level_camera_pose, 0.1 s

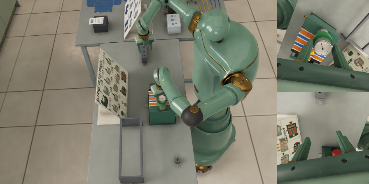R -55 1346 1288, 1 100 0, 96 -1 27, 63. L 35 1323 886, 0 100 0, -94 -1 -35, 49. Base. Camera 1584, -6 81 58, 100 7 0
R486836572501600500596499527063 L509831472500600500406499465049 B500500500

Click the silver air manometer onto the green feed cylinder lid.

L509831472499600500406499465063
